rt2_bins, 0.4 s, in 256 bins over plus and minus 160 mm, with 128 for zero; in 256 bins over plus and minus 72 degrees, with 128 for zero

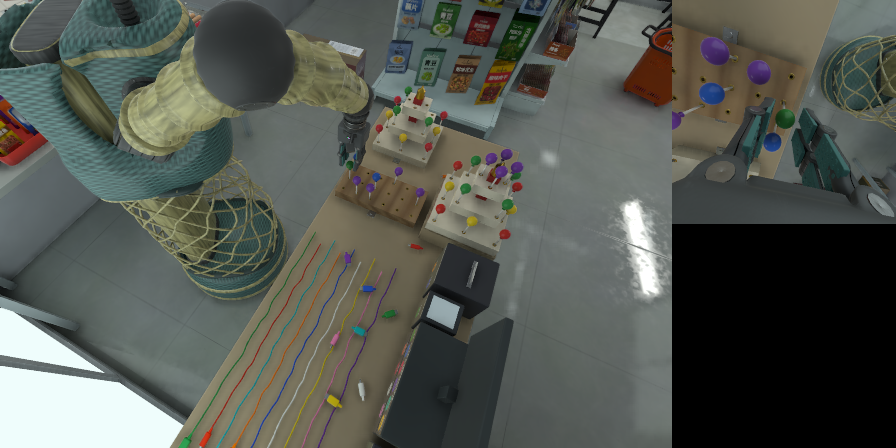R 581 -161 938, -1 0 -100, -85 53 1, 35. Base. Camera 456 -845 1704, 6 51 -86, 100 -9 2

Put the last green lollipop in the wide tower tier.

0 128 128 114 128 128 128 176 128 128 128
